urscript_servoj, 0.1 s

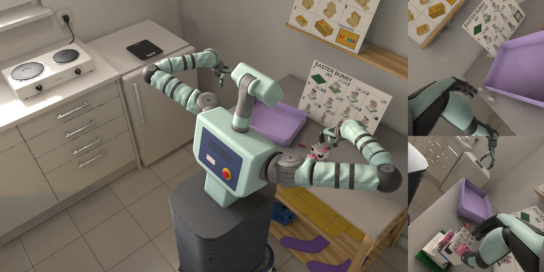R joints 95 86 -81 124 126 -49 -11, 438 -160 162, 2 3 -100, 26 96 3, 34, tips 13 17 104, 18 63 105, 4 63 105. L joints 109 134 -95 132 114 -60 27, 381 419 213, 0 0 -100, -98 18 0, 72, tips 13 3 104, 17 -81 105, 3 -82 106. Torso joints 177. Base. Camera -619 -704 1298, 42 58 -70, 78 -63 -5
servoj([1.6615, 1.4999, -1.4208, 2.1717, 2.1927, -0.8560, -0.1952]) # right
rq_move(148) # right
set_thumb([0.013, 0.017, 0.104]) # right
set_index([0.018, 0.063, 0.105]) # right
set_middle([0.004, 0.063, 0.105]) # right
servoj([1.9041, 2.3345, -1.6601, 2.2955, 1.9900, -1.0499, 0.4758]) # left
rq_move(27) # left
set_thumb([0.013, 0.003, 0.104]) # left
set_index([0.017, -0.081, 0.105]) # left
set_middle([0.003, -0.082, 0.106]) # left
set_torso([0.177])
set_base([0.000, 0.000, 0.0000])

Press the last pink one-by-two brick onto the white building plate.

servoj([1.6643, 1.4972, -1.4195, 2.1685, 2.1972, -0.8599, -0.1930]) # right
servoj([1.9036, 2.3338, -1.6609, 2.2953, 1.9890, -1.0491, 0.4759]) # left
set_index([0.018, -0.082, 0.106]) # left
set_middle([0.004, -0.081, 0.106]) # left
set_base([0.000, 0.000, -0.0001])
